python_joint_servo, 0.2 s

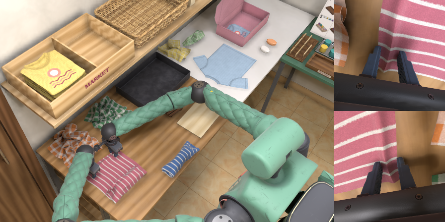R joints 77 10 -95 79 78 -80 -21, 805 146 813, 0 -1 -100, 100 2 0, 28. L joints 91 48 -115 96 87 -65 -34, 793 312 813, 0 0 -100, -99 -12 0, 30. Torso joints 699. Base. Camera -25 700 2474, 39 -46 -80, -73 -68 4
right.servo_j([1.336, 0.183, -1.657, 1.378, 1.354, -1.401, -0.367])
right.gripper.move(0.028)
left.servo_j([1.581, 0.845, -2.006, 1.683, 1.518, -1.140, -0.595])
left.gripper.move(0.030)
torso.move(0.699)
base.move(0.000, 0.000, 0.000)

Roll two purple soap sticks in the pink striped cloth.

right.servo_j([1.333, 0.184, -1.659, 1.381, 1.352, -1.400, -0.364])
right.gripper.move(0.022)
left.servo_j([1.578, 0.846, -2.007, 1.686, 1.515, -1.136, -0.593])
left.gripper.move(0.020)
